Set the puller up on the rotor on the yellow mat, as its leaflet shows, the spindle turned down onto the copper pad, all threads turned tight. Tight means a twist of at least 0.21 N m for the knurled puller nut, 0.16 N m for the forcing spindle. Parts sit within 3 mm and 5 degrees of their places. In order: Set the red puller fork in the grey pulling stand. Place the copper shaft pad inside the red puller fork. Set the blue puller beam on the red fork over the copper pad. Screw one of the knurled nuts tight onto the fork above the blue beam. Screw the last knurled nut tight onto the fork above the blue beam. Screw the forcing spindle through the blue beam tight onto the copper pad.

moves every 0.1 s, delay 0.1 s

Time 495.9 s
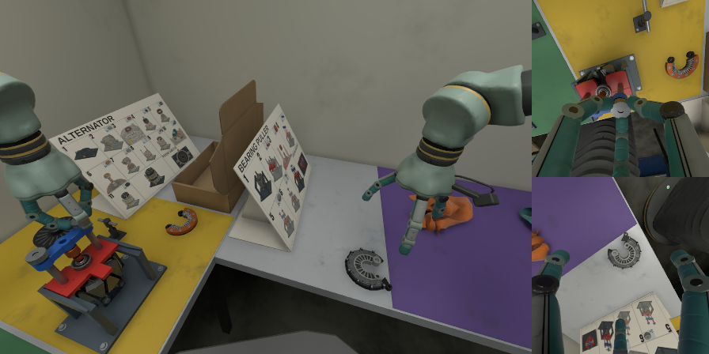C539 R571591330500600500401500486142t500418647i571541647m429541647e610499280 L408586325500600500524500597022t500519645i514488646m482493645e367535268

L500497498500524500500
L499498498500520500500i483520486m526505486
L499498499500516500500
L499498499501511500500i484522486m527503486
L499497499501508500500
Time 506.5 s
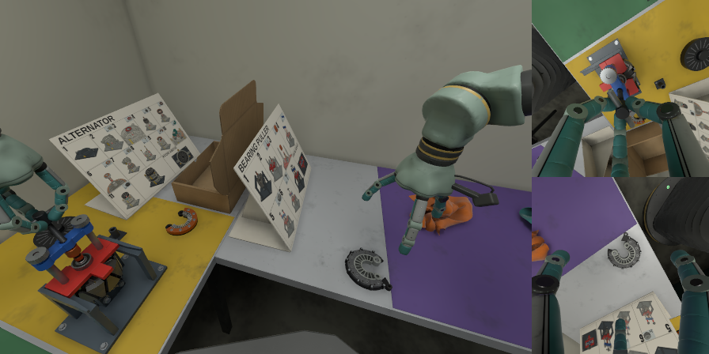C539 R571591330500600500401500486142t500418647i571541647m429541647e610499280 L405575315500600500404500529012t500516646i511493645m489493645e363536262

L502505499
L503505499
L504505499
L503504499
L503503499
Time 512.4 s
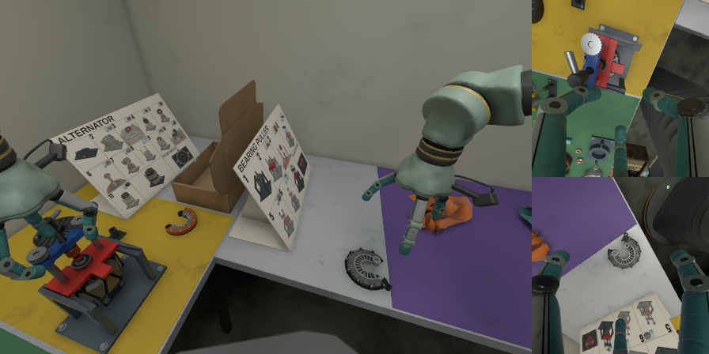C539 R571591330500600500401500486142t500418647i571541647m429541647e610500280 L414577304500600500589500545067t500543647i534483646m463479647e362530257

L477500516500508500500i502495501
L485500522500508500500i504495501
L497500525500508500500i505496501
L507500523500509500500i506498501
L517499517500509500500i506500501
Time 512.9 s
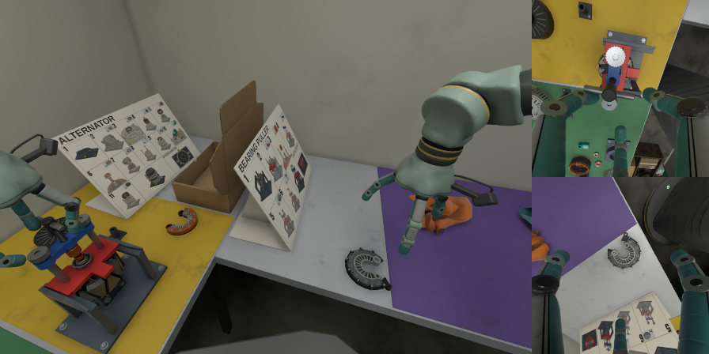C539 R571591330500600500401500486142t500418647i571541647m429541647e610500281 L408577311500600499594500534068t500543647i534476646m463479647e364530259

L524499510501509500500
L526498499501508500500
L525499488501508500500i502504500
L519498479500509500500i500505499
L512499472500509500500i499505499
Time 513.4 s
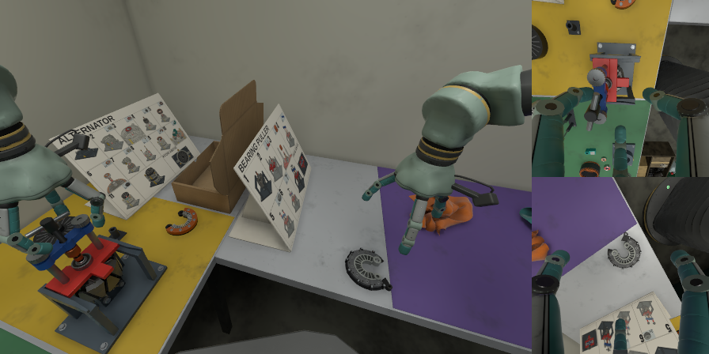C539 R571591330500600500401500486142t500418647i571541647m429541647e610499280 L417577313500600500598500522073t500543647i541475647m463479647e367528264

L501499469500509500500i497505499
L491499470500508500500i495503499
L481499475500508500500i494502499
L474499482499508500500i494501500
L470499493499508500500i495500500
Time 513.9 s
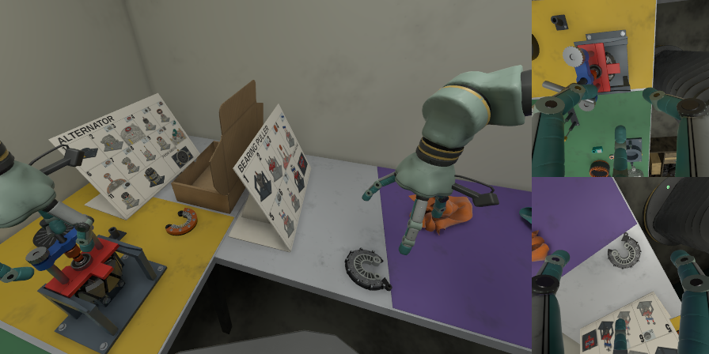C539 R571591330500600500401500486142t500418647i571541647m429541647e610499280 L415577302500600500600500509070t500543647i539482646m463479647e362530255

L470500503499508500500
L474500514500508500500i498496500
L481500521500508500500i500494501
L492500525500508500500i502493501
L502500526500508500500i504494501e510491520
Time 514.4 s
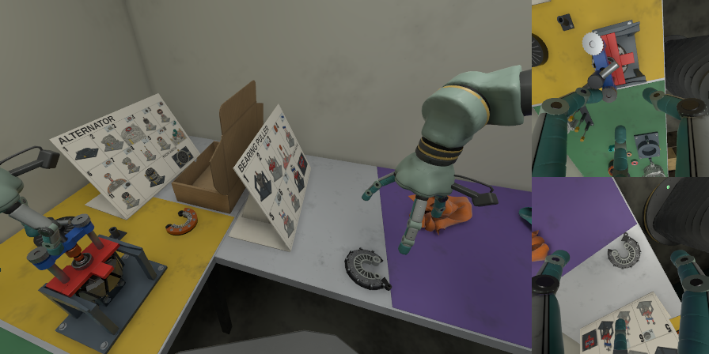C538 R571591330500600500401500486142t500418647i571541647m429541647e610500281 L404577306500600500600500496066t500543647i532481646m463479647e361531253

L514500521500508500500i506496501
L521499514500508500500i506498501
L525499503500509501500i505499501
L525498493501509500500i504501500
L521499482501509500500i502503500
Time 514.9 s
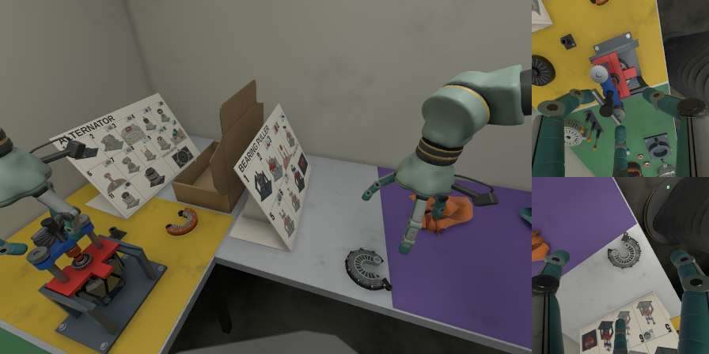C539 R571591330500600500401500486142t500418647i571541647m429541647e610499280 L410578312500600499599500484072t500543647i537473647m463479647e365528260

L514499475501508500500i501504500
L504499471500508500500i500506500
L494499471500508500500i498506499
L484499474499508499500
L476499480500508500500i495503499
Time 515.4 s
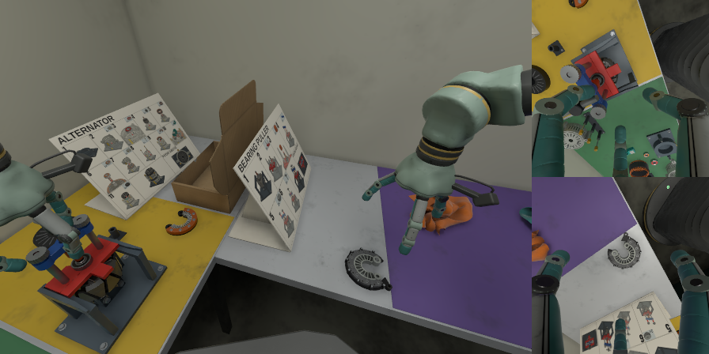C539 R571591330500600500401500486142t500418647i571541647m429541647e610499280 L413578302500600500596501472072t500543647i542479647m463479647e362529254

L470499491500508500500i494502499
L469499501500509500500i494501500
L472500512499508500500i496499500
L478501520499508500500i498497501
L487501527499508501500i500495501
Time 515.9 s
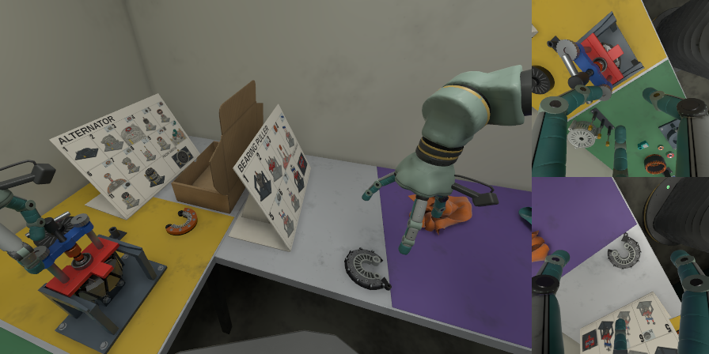C538 R571591330500600500401500486142t500418647i571541647m429541647e610500281 L402577301500600500592500460066t500543647i535486646m463479647e359532248

L497501528500508501500i502493501
L509500525500508501500i504492501
L519499518500508500500i505493501
L525499508500508500500i506496501
L526498498500508500500
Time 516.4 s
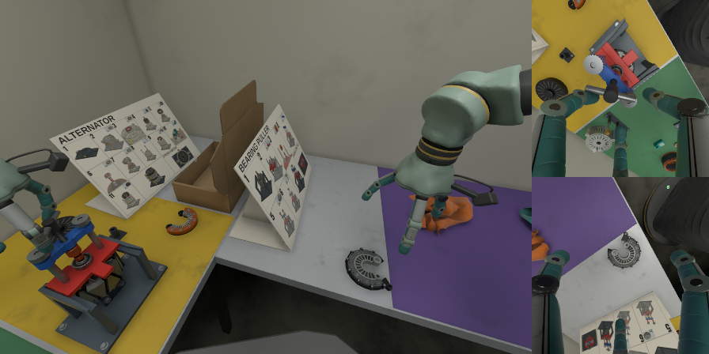C539 R571591330500600500401500486142t500418647i571541647m429541647e610499280 L403578311500600499586500449069t500543647i534476647m463479647e363529256

L522499487500509500500i504500500
L517499479500509500500i503502500
L507499473501509500500
L499499472501508499500i500505500
L495499479500505499500i499506499
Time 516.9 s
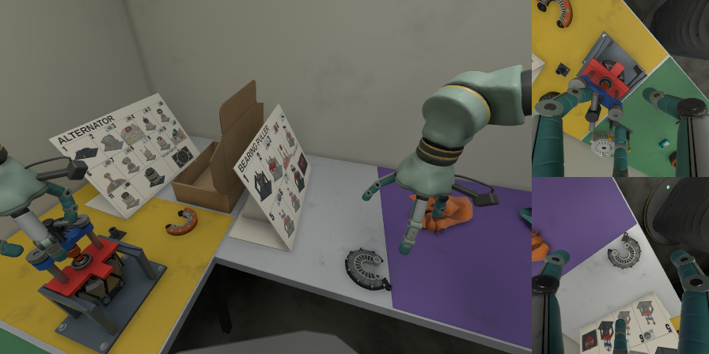C539 R571591330500600500401500486142t500418647i571541647m429541647e610499280 L410578305499600500579501438073t500543647i541474647m463479647e362529253

Li497506499
L499498496i496505499
Li495503499
Li494502499
hold
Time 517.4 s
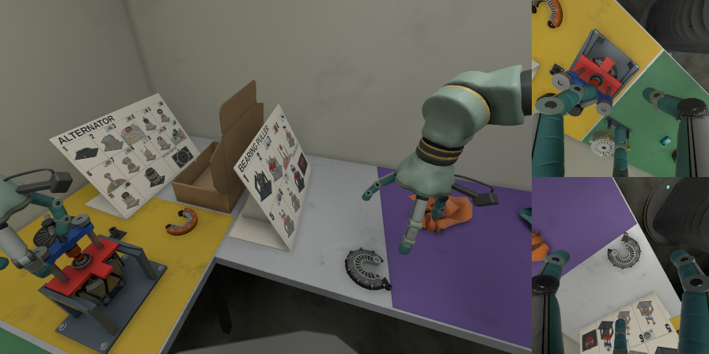C539 R571591330500600500401500486142t500418647i571541647m429541647e610499280 L409578301500600500577500436071t500543647i540480646m463479647e361530251

L499499497i495501500
L497499496i495501500
L496499495
L495499494i496500500
L495499494
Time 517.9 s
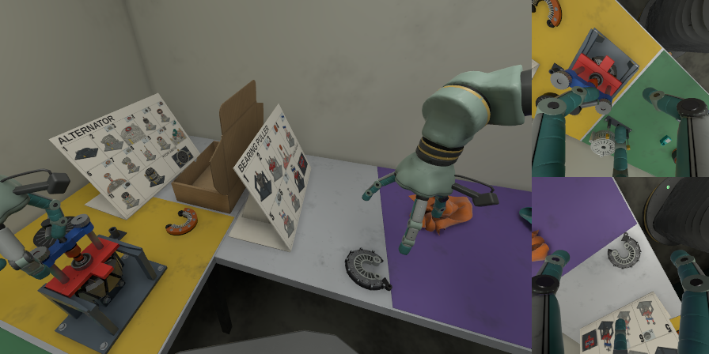C539 R571591330500600500401500486142t500418647i571541647m429541647e610499280 L408578301500600500577500436069t500543647i536480646m463479647e360530250

L494499494i497499500
L494499495i498499500
L494499496
L494498497
L493498498
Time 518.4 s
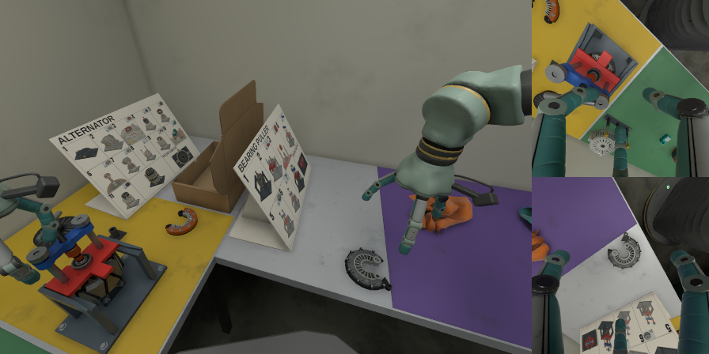C539 R571591330500600500401500486142t500418647i571541647m429541647e610499280 L406578299500600500577500436069t500543647i537480647m463479647e359531248

L493498498i497498500
L493499499i496497500
L493499500
L492499501i495496499
L492499501i494495499
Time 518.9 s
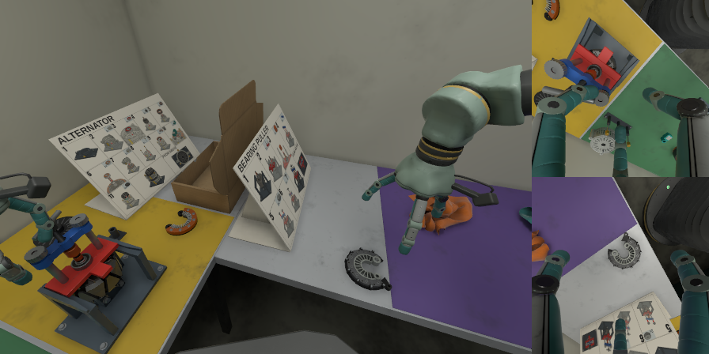C539 R571591330500600500401500486142t500418647i571541647m429541647e610499280 L403578299500600500576500435070t500543647i539482647m463479647e358532246

L492500501
L491500502
L490500502
L490499502
L490499502i492488500
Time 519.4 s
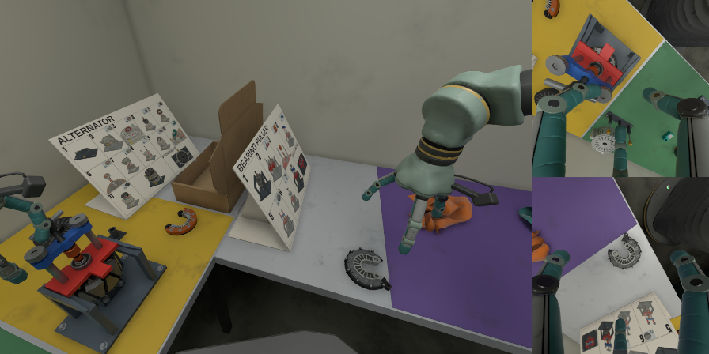C539 R571591330499600500401499486142t500418647i571541647m429541647e609499281 L401578300500600499576499435069t500543647i540486646m463479647e358532246

L491499502i492485500
L492500502i491484500
L499500499500499500500i491482500
Li491481500
Li491480500
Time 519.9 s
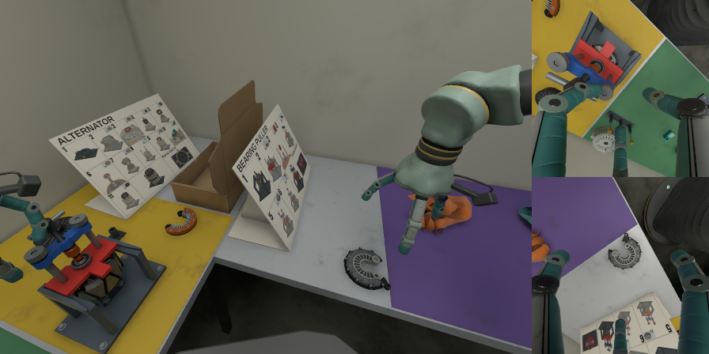C538 R570591330499600500401499486142t500418647i571541647m429541647e609499281 L400578300500600499575499434069t500543647i539485646m463479647e357532246

Li493484500
Li492483499
Li492483499
L497500501501497501500t500507500i499478499m494496500
L501500500t500516500i508472498m487492500
L504496499t500522500i518466496m480489500
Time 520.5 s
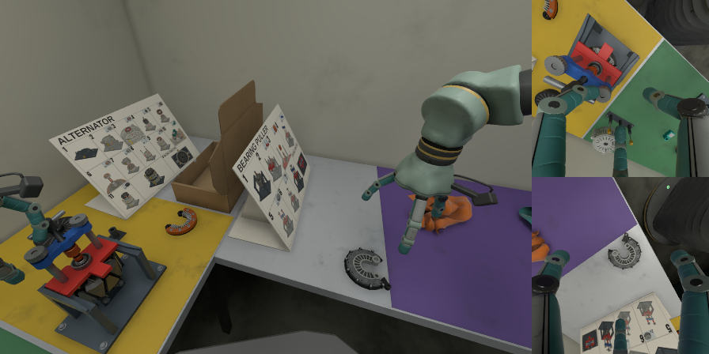C538 R570591330499600500401499486142t500418647i571541647m429541647e609499281 L401578299500600499575499434075t500547647i539481647m460477647e358532246

L504487500t500517500i522466495m484491500
L502473503i522469493
L501456509502497500500i521473491
L502446519i521474490
L507447530i511498497
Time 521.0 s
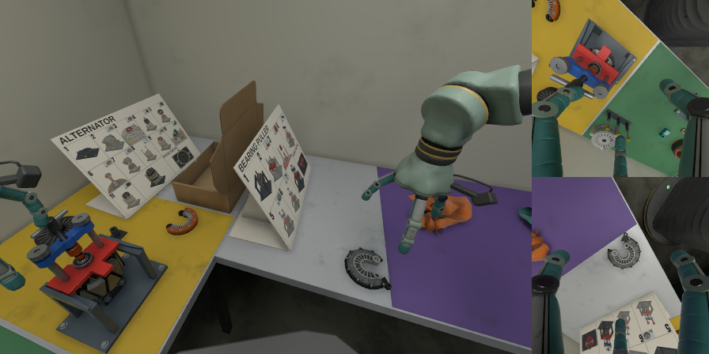C538 R571591331500600500401500486142t500418647i571541647m429541647e610500281 L404568300500600500576500435126t500567647i560448643m442467647e361526248

L510454538i497517505
L511464538501500501500i493520506
L509475530i493514504
L505486517i496507502
L501494506
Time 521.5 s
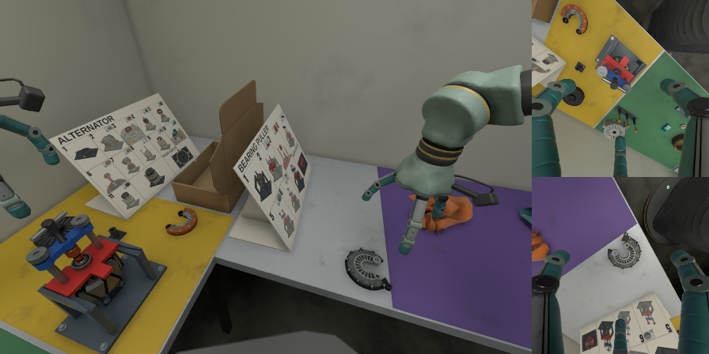C539 R571591330500600500401500486142t500418647i571541647m429541647e610499280 L407552314500600501577501436120t500567647i560464646m442467647e370514258

Li499502500
hold
hold
hold
hold
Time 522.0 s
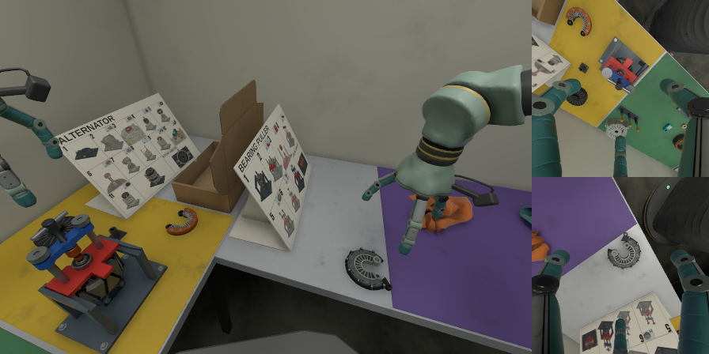C539 R571591330500600500401500486142t500418647i571541647m429541647e610499280 L407551315500600501577501436118t500567647i558467647m442467647e371514258

hold
hold
hold
hold
hold
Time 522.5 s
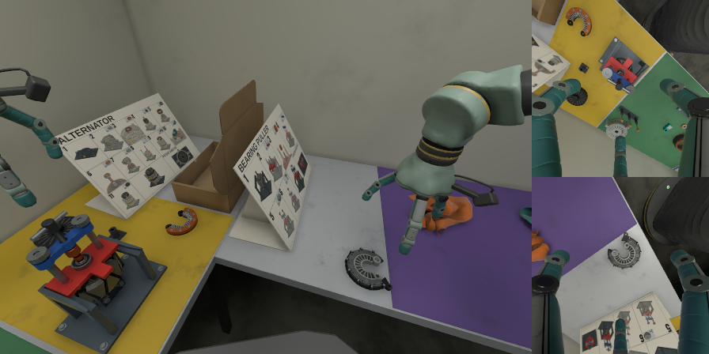C539 R571591330500600500401500486142t500418647i571541647m429541647e610499280 L407551315499600501577501436118t500567647i558467647m442467647e371514258

hold
hold
hold
hold
hold
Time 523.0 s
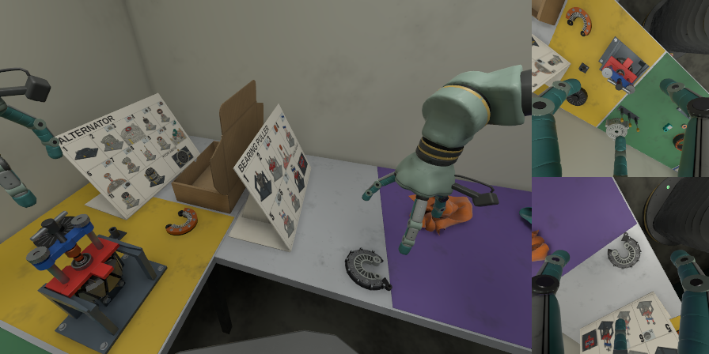C539 R571591330500600500401500486142t500418647i571541647m429541647e610499280 L407551315499600501577501436118t500567647i558467647m442467647e371514258

done
